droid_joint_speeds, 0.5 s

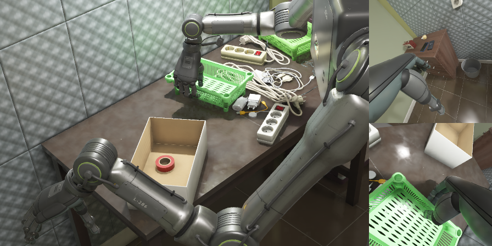R joints 6 43 80 55 -82 -74, 474 -588 76, -12 -38 -92, 37 84 -40, 26, tips 18 33 148, 26 79 149, 5 76 149, -14 76 145, -33 76 130. L joints 33 13 97 10 -91 10, 729 265 286, 0 0 -100, -100 0 0, 114, tips 18 13 147, 25 -124 148, 5 -124 149, -15 -125 145, -33 -123 122. Torso joints 892. Camera 327 1128 1251, 10 -79 -61, -100 -6 -8

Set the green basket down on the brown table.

[0.01, 0.25, 0.38, 0.23, -0.22, 0.32, 0.56, 0.000, -0.017, -0.001, 0.000, 0.017, 0.000, 0.000, 0.019, 0.000, -0.002, 0.025, 0.000, -0.001, 0.027, 0.000, 0.00, 0.00, 0.00, 0.00, 0.00, 0.00, 0.00, 0.000, 0.000, 0.000, 0.000, 0.000, 0.000, 0.000, 0.000, 0.000, 0.000, 0.000, 0.000, 0.000, 0.000, 0.000, 0.000]
